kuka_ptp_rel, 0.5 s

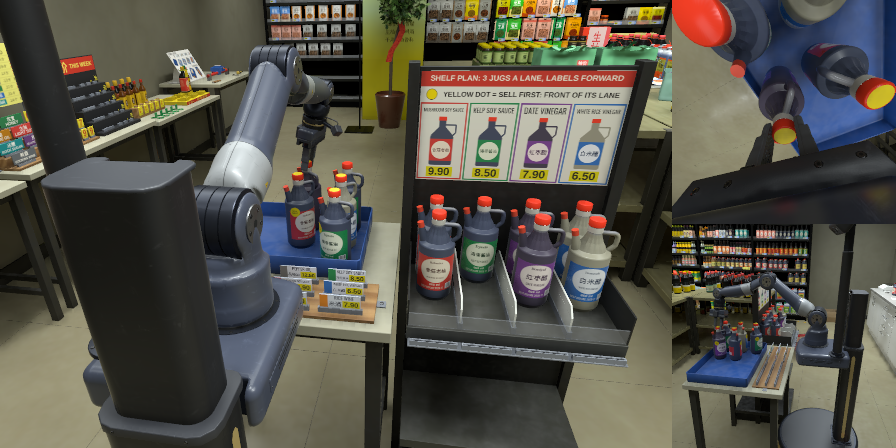R joints 4 61 40 13 78 94, 697 8 218, 3 21 -98, -98 18 0, 30. Torso joints 575. Base. Camera -561 -304 642, 89 16 -44, 17 -99 -2

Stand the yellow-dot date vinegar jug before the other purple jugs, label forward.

PTP_REL {A1 -0.21, A2 -3.23, A3 -6.56, A4 -0.27, A5 9.49, A6 2.31}
GRIP(0.4)
